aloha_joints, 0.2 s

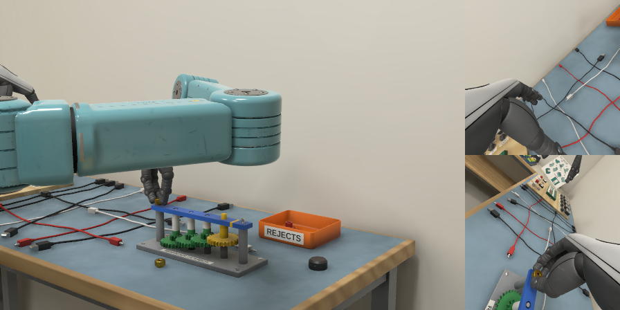R joints 102 33 -86 93 101 -58 -18, 533 -46 96, 0 0 -100, 24 97 0, 8, tips 15 35 124, 24 59 125, 6 57 125. L joints 79 63 -32 129 72 -105 51, 460 292 206, 0 0 -100, -100 0 0, 96, tips 15 12 123, 21 -106 124, 4 -106 125. Torso joints 223. Base. Camera -269 -860 375, 77 61 -17, 62 -78 -1
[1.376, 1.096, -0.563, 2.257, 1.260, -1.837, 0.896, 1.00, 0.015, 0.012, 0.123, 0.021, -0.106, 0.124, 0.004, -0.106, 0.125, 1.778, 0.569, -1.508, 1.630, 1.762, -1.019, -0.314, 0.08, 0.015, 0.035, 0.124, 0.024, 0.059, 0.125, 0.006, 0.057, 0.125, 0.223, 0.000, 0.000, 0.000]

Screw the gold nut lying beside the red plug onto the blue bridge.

[1.377, 1.096, -0.563, 2.257, 1.259, -1.837, 0.896, 1.00, 0.015, 0.012, 0.123, 0.021, -0.106, 0.124, 0.004, -0.106, 0.125, 1.855, 0.604, -1.604, 1.817, 1.422, -0.950, 0.353, 0.00, 0.017, 0.052, 0.117, 0.022, 0.050, 0.122, 0.006, 0.049, 0.121, 0.223, 0.000, 0.000, 0.000]
